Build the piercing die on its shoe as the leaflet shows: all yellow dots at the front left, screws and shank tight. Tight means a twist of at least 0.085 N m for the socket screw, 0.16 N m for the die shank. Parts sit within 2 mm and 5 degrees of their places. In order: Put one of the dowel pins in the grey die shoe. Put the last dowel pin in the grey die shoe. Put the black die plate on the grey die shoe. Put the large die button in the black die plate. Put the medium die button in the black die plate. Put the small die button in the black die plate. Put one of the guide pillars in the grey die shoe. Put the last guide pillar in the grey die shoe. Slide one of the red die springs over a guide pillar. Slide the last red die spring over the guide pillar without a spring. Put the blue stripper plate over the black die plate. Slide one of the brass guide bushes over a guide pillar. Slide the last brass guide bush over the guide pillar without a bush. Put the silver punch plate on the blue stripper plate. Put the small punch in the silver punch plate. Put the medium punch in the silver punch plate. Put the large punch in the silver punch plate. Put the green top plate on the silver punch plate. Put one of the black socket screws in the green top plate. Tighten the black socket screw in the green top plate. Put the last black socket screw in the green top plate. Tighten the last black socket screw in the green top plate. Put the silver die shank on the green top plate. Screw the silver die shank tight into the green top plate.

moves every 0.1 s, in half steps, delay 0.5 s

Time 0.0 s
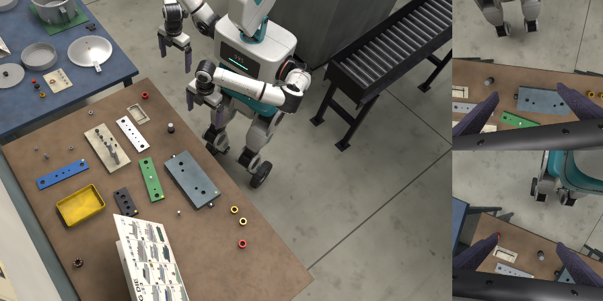C559 R468800534500600500579500439128e451733608 L500802464500600500579500439128e572748449

hold
L500500500500474500500
L500500500500432500500
L500500500500408500500
L500500500500402500500e505476513
L500500500500400500500
L500500500500400500500
L500500500500400500500e506476516
L500500500500400500500
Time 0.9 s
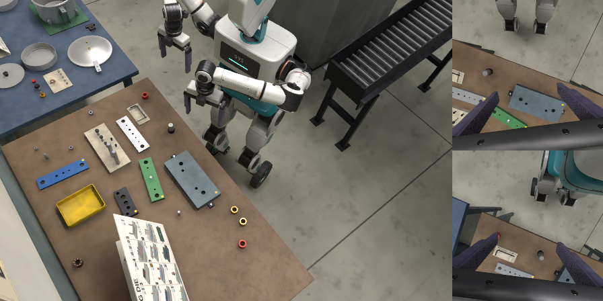C559 R467800534500600500579500438128e451733608 L500803464500600500597500477128e573746450

L499498502499400502500
L500500500500400500500
L500500500500400500500e505474521
L500500500500400500500
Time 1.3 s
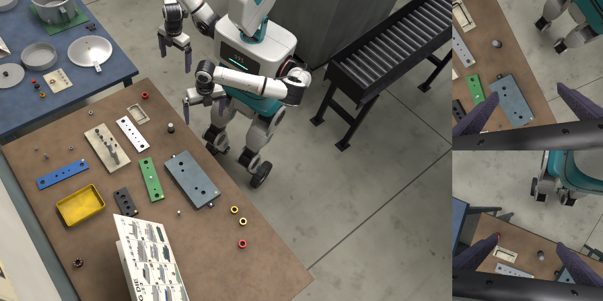C559 R467800534500600500579500438128e451732608 L500803464501600500587499550128e574741453

L514492478500422507500
L536480440500456517500
L552470414498476523500e605500474
L555468409498482523500e606506480
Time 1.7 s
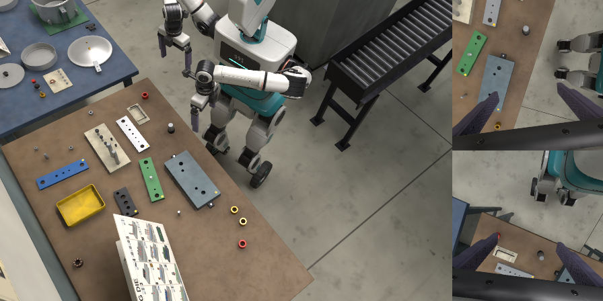C559 R468800534500600500579500438128e451732608 L500803464501600500537499593128e574737456

L553468412496484522500
L551470411495482521500
L554470408495482521500
L555468409493482520500
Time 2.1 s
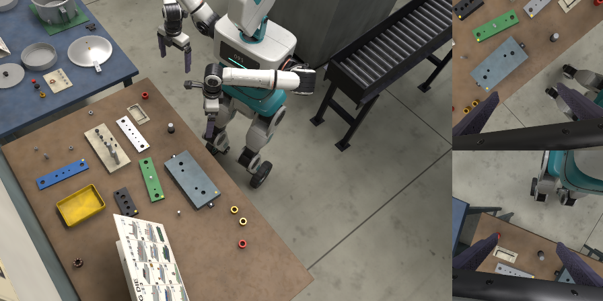C559 R468800534500600500579500438128e451733608 L507799453490599499487500599128e588733455

L554466408492482521500e576524500
L554466408492482521500
L554468408490482520500e561540494
L554468408490480520500e553546494
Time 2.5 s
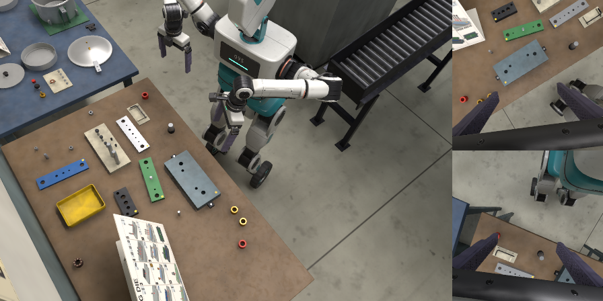C559 R467800534500600500579500438128e451733608 L517793436476597494475500597128e604736452

L555468406490480520500
L555466406489482519500
L556464408487482518500
L556466408486480520500
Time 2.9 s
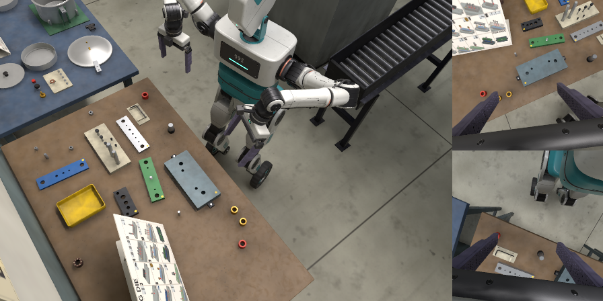C559 R468800534500600500579500439128e451732608 L529785416461591485463499593128e621743451

L551470416487482518500
L542476431491486513500
L526484457494492508500e509502504
L510492483
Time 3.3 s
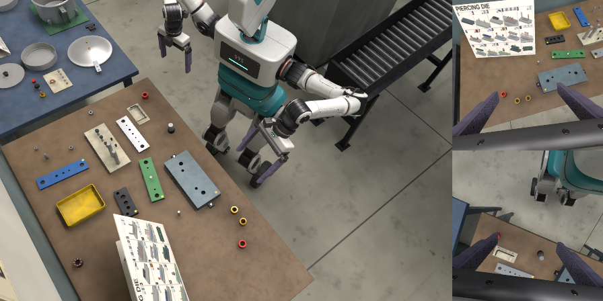C559 R468800534500600500579500438128e451733608 L541778396451583472450500587128e632752451

L502498497497498500500
hold
hold
hold
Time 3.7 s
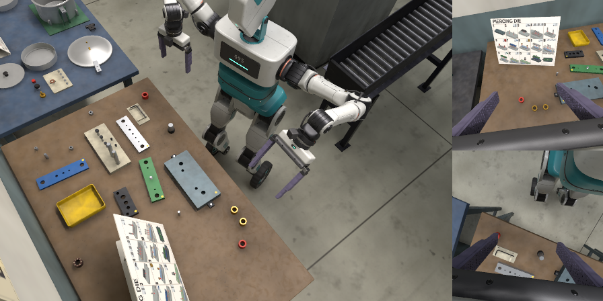C559 R468800534500600500579500439128e451732608 L552772379445574460440499580128e638757452

R496498502500504500500
R490496503497510500500
R485494504496514502500
R480492508495520504500
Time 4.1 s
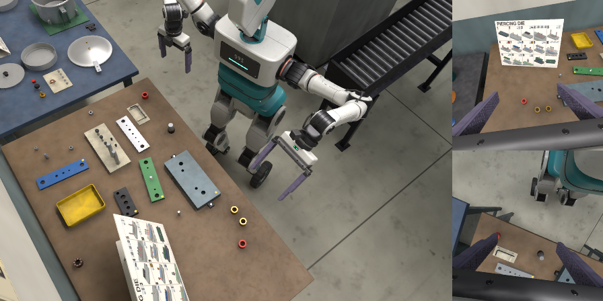C559 R467800534500600500579500438128e451732608 L552772378446573459440500580128e638757452

R474490509493526503500
R470488511490532503500
R465486514490538503500e510514537
R463486518489542502500e511516540
R460484518487546501500e509522543
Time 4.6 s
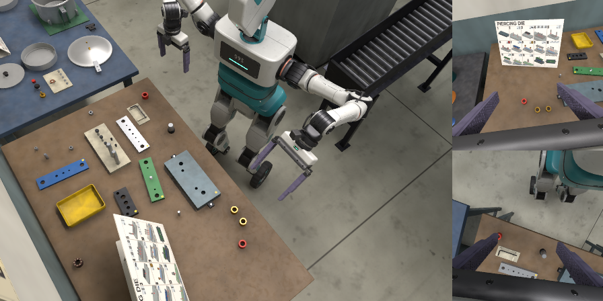C559 R465799535499600498573499432128e451734611 L552772378446573459440500580128e638757452

R458486521486550500500e506528543
R456488523484552498500e505534545
R456488523482556497500
R458490524482558494500
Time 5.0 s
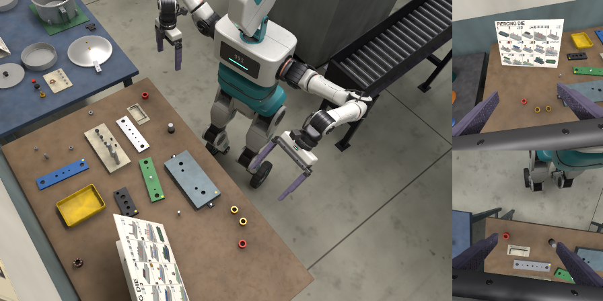C559 R458796538496600491553495416128e452737619 L552772378446573459440500580128e638757452

R459494522480558490500
R462498519479560488500
R464502516480560486500e497550528
R466504513480558483500e495554524
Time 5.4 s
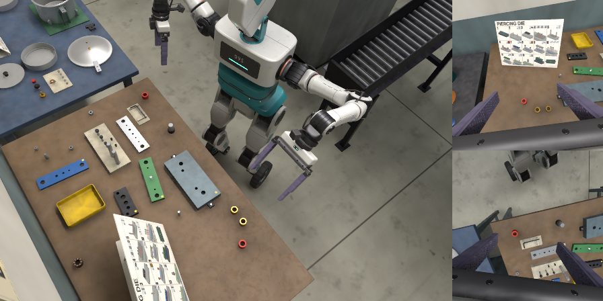C559 R449793542492598482518483403128e453745629 L552772378446573459440500580128e638757452

R468504507480558480500e488558516
R471506499481556479500e483558507
R476508493482554477500e478556496
R482508484482552477500e475552487
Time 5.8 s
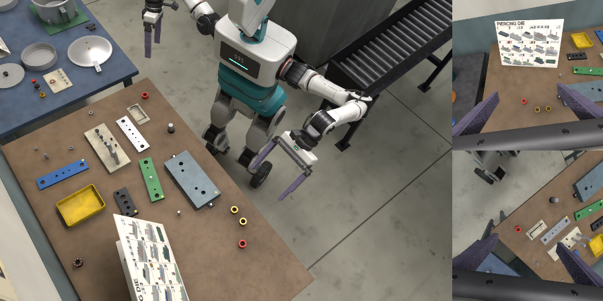C559 R441792546490595472478470407128e452755635 L552772379446573459440500580128e638757452

R484508478484550478500e471552482
R488506472485548477500e468544472
R490502466486546478500e464536464
R494498461488544479500e464530457
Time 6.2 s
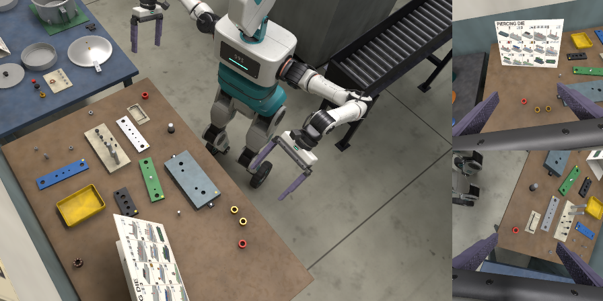C559 R434793547490591460432464435128e448771638 L552772379446573459440500580128e638757452

R496492458488540482500e468524452
R500488456490538483500e468512452 L500500500e502498501
R501486454490538486500e471500452 Le498504499
R502478452489538487500e475492450
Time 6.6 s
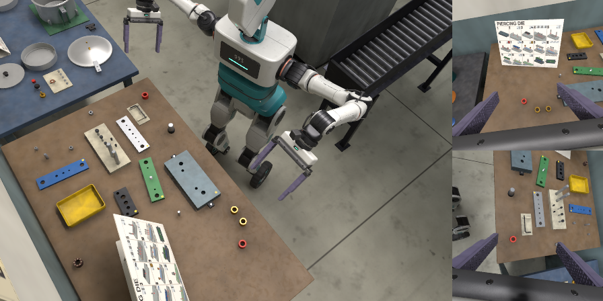C559 R430794542489588453409473470128e441781633 L552772379446573459440500580128e638757452

R505476455490536490500e478488452
R505476459491534491500e481480454
R504472464492532494500e485474460
R504470466490532497500e489470460
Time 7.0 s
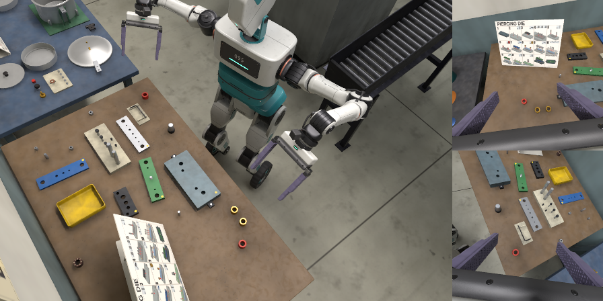C559 R430793534487586450401484497128e436784625 L552772378446573459440500580128e638756452

R505470469490530500500e493466465
R505470472490528500500e496464465
R505470476490526500500e498466469
R504472481492524501500e499468477
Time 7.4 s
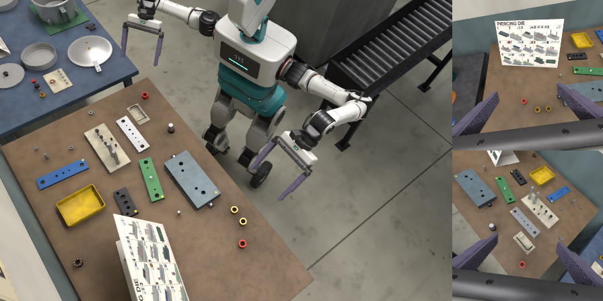C559 R430788523479583449404493528128e430779612 L552772379446573459440500580128e638757452

R502472484490522503500e502468480
R502474487490520503500e503472482
R503478490493516503500e504474488
R501480491493514503500e504476491
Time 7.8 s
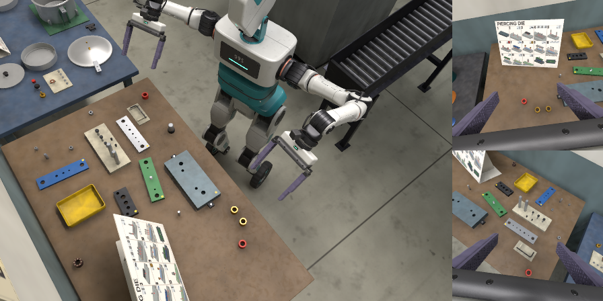C559 R431782517469580449412496547128e428774606 L552772378446573459440500580128e638757452

R500484493493512503500e503482492
R501490496496508502500e502488494
R500494497
hold
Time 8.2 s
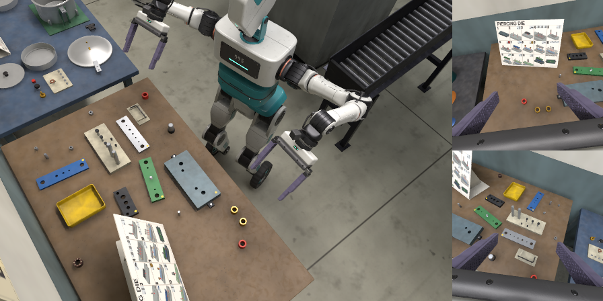C559 R432775513458576450422499563128e429765600 L552772379446573459440500580128e638757452

R500498500
hold
hold
hold
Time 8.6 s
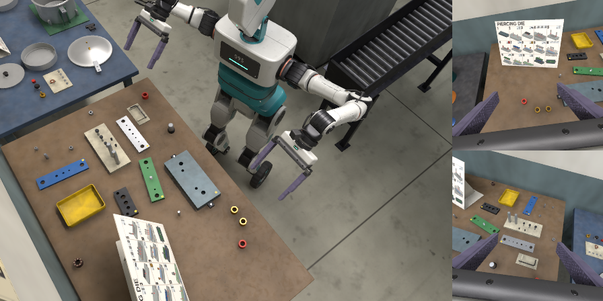C559 R432772512453574451427500569128e430763599 L552772379446573459440500580128e638757452

B504500495
B513500483
B526499467
R494504498500502500500 L491504496 B539498451
B548498440
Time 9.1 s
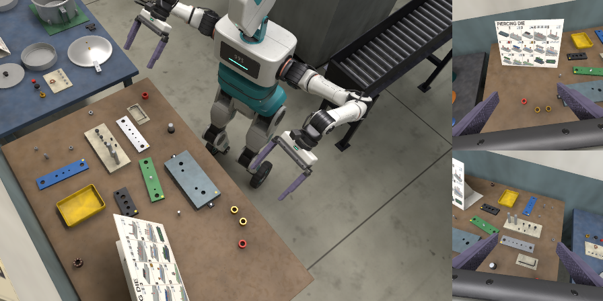C559 R432772512453574451427500569128e430762599 L552772378446573459440500580128e638757452

L493502500 B552497434
B552497433
R500500503 B550497436
B544497444
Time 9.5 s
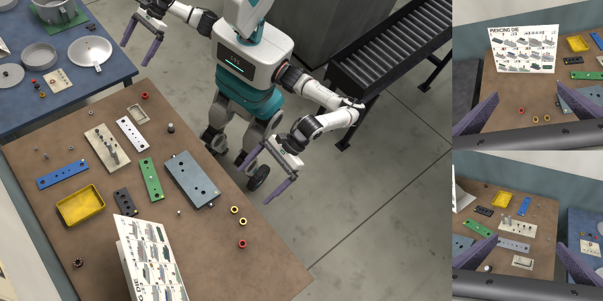C559 R422772516448573455434500575128e427762603 L529772372442573464447500585128e621757437

B535498456
L504496501 B522499470
R504498501 L507496500 B510500487
R506496499 L510496500 B509500507
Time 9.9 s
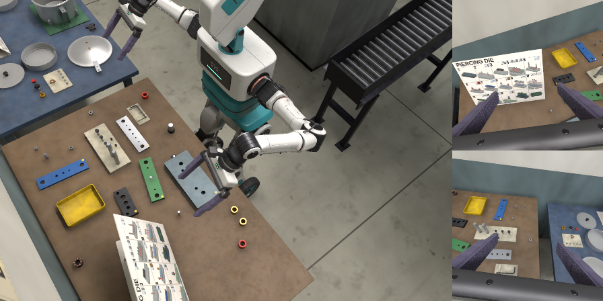C559 R401772528441573467451500587128e423763611 L476772365436573476465500594128e580757410

R504498498 B520501526
R497502493 L499504494 B532501537
L493508493 B534501536
B523500524
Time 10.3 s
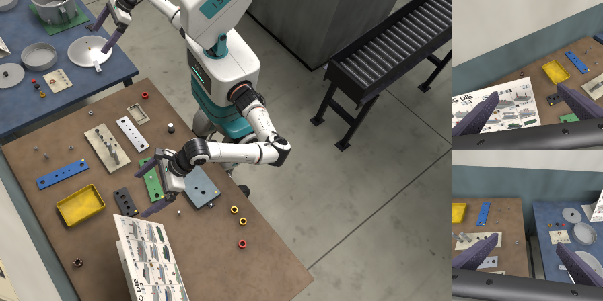C559 R391772535438573473459500591128e422763616 L450772366435573482474500597128e558757401

hold
L504492508
L501496506500500500500
hold
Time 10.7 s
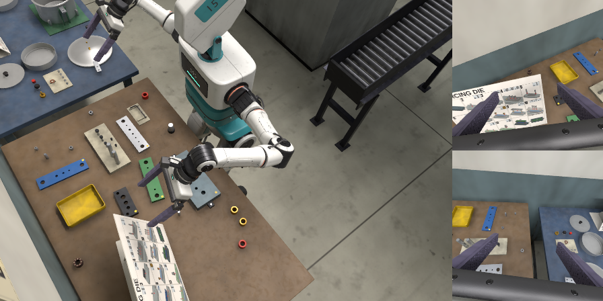C559 R381772515441573467451500587128e405762600 L457773353436573476466500594128e561757398

hold
hold
hold
hold
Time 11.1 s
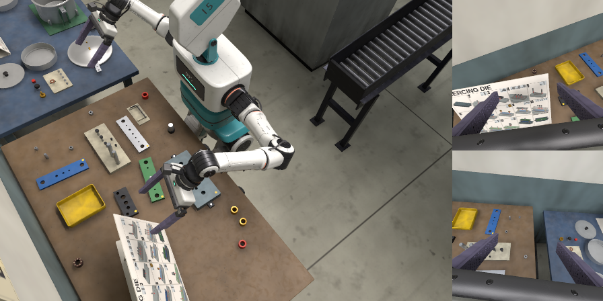C559 R381772513441573466450500587128e402762597 L458771352436573475464500593128e561757398

hold
L508518516502502494460
L517540532504504488460
L521568540506506482460
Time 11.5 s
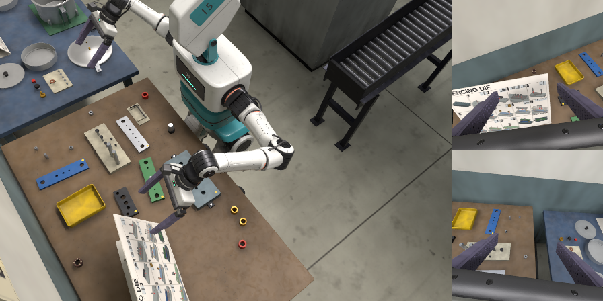C559 R381772513441573466450500587128e402762597 L458772352436573476464500593128e561757398

L523588544509508477500
L523598544510508475460
L524598542509508474460
L524598542509510474463
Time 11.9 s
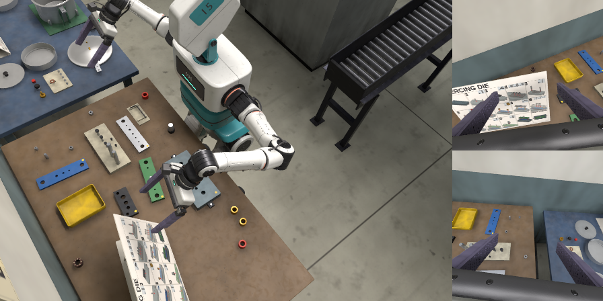C559 R381772513441573466450500587128e402762597 L460776355439576477466500594128e562758398

L524596542507510476500
L524596542506508475500
L522596541506508475500
L524596539507510473500
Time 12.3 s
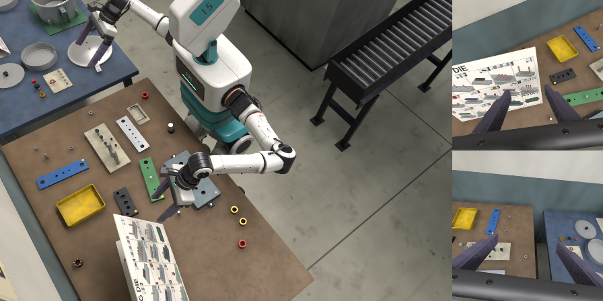C559 R381772513441573466450500587128e402762597 L464794363451586485470500595064e564762397

L524596539506510475500
L524596539506508475500
L523594536506508475500
L519584528504508478500e469520488
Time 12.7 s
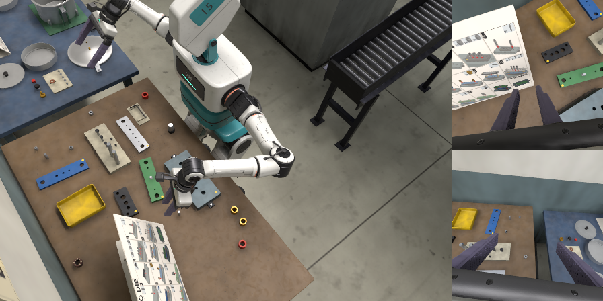C559 R381772513441573466450500587128e402762597 L469815372467594492477501597037e564766396

L515572520501506481500e474524489
L510554514502504487500
L506536509501504491500
L504520505501502496500
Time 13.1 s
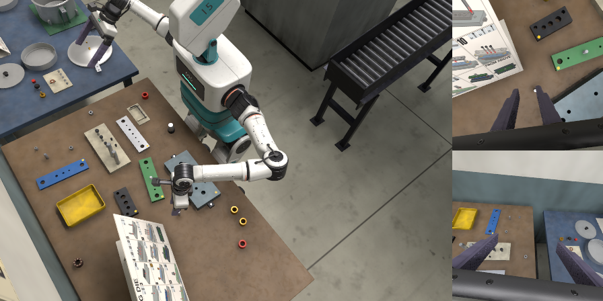C559 R381772513441573466450500587128e402762597 L475839382488599498484500599037e557768393

hold
hold
hold
L498516499
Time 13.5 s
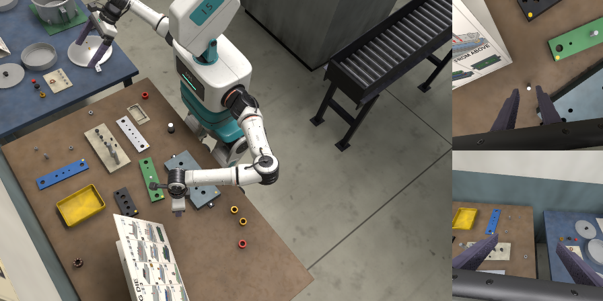C559 R380772513441573466450500587128e402762597 L478851385499600500488500599037e552771391

L498534499
L500536500
L500528500
L500516500500500500500
L500506500
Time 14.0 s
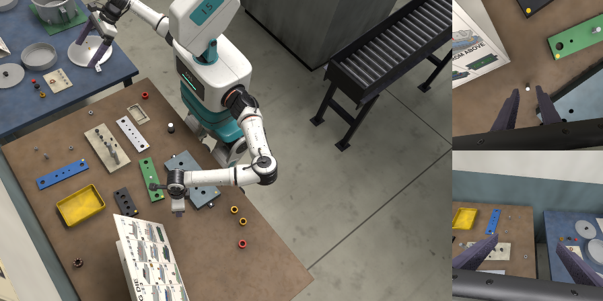C559 R381772513441573466450500587128e402762597 L478852385500600500488500599037e551772391

hold
L500500500500500500464
hold
hold
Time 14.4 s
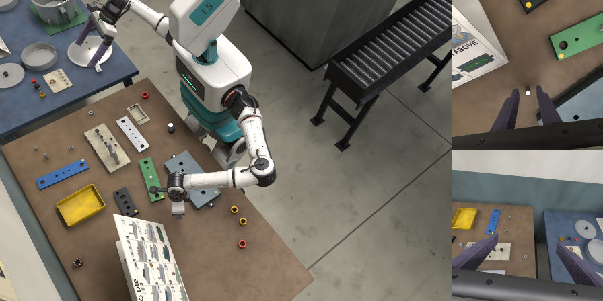C559 R381772513441573466450500587128e402762597 L478859385500600500488500599037e550774391

hold
hold
hold
L500498500
L500488500
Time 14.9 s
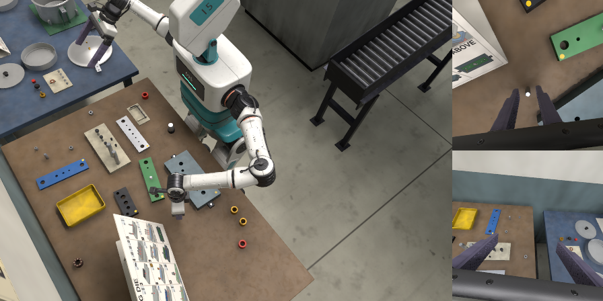C559 R381772513441573466450500587128e402762597 L477859385500600500488500599024e550774391

L500476500
L500466500
L500464500
L500476500
hold
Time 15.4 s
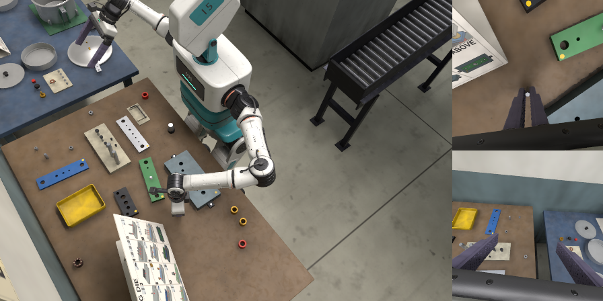C559 R381772513441573466450500587128e402762597 L478859385500600500488500599011e550773391

hold
hold
L506482512
L514464525
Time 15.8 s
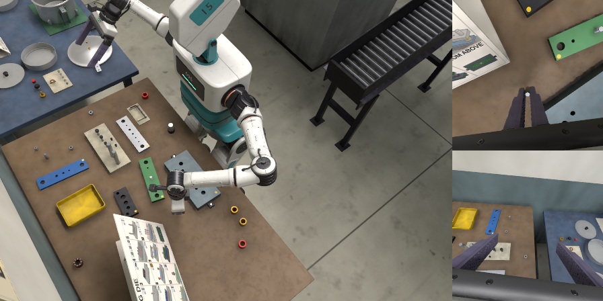C559 R381772513441573466450500587128e402762597 L478852385500600500488500599011e552772391

L529462548e531494508
L542470569e545498510
L549482579e542506510
L551494581
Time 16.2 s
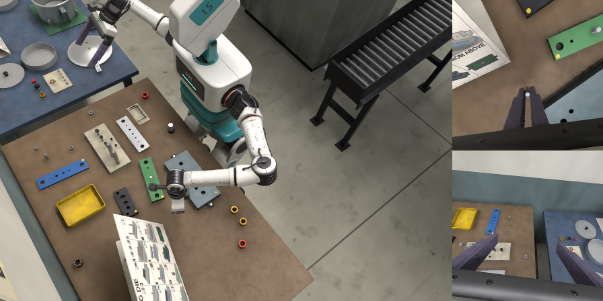C559 R380772513441573466450500587128e402762597 L478851386500600500488500599011e552772391

L545506571
L535514557
L522522538
L512526521
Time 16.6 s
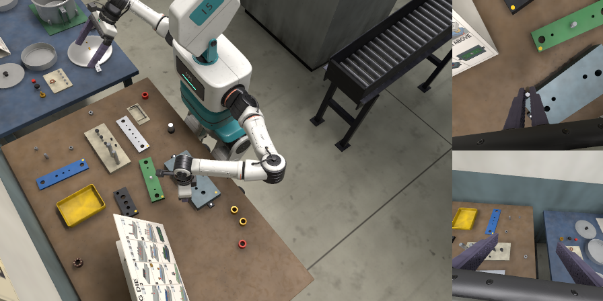C559 R381772513441573466450500587128e402762597 L484844397499600499488501599011e559771393

L506518509
L502508501
hold
hold
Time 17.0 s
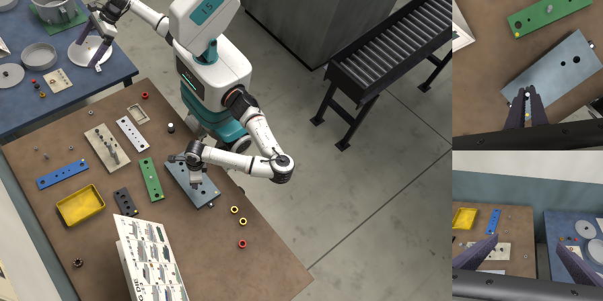C559 R381772513441573466450500587128e402762597 L493846412500600500488500599011e566775395

L500506500
L500514500
L500516500
L500516500
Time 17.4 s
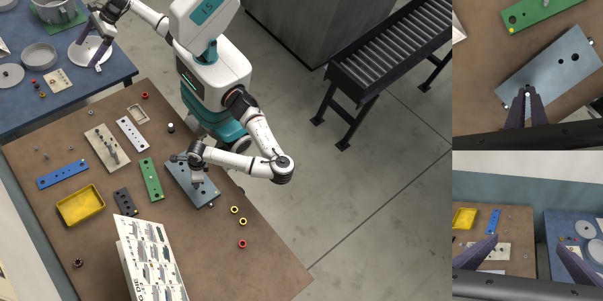C559 R381772513441573466450500587128e402762597 L494849413500600500488500599011e567776395

L500518500
L502524501
L500524500
L500522500
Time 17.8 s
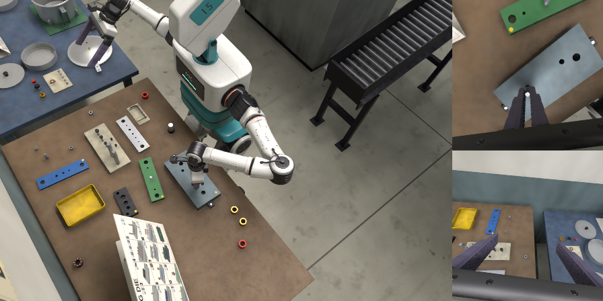C559 R381772513441573466450500587128e402762597 L494851413500600500488500599011e567777394

L500514500
hold
hold
L500498500500500500514
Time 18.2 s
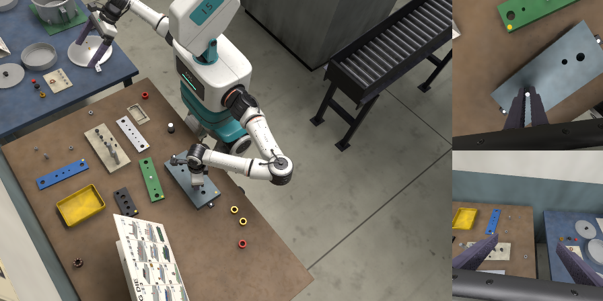C559 R381772513441573466450500587128e402762597 L494856413500600500488500599011e566778394

L500498500500500500512
hold
hold
hold
hold
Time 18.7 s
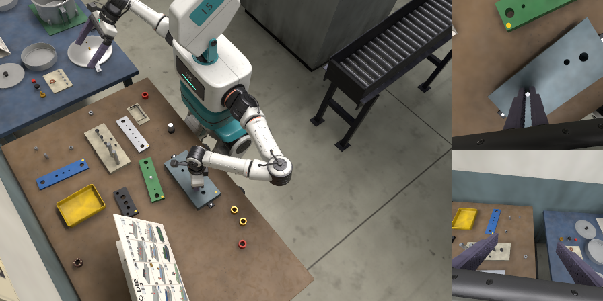C559 R381772513441573466450500587128e402762597 L494858413500600500488500599011e566778394

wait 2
R484500481500498500460 L500480500
R466506458500494500460 L500456500
R453526442500492500460 L497428500
R446546432500492500500 L497408500
R446562432499490502460 L492400501
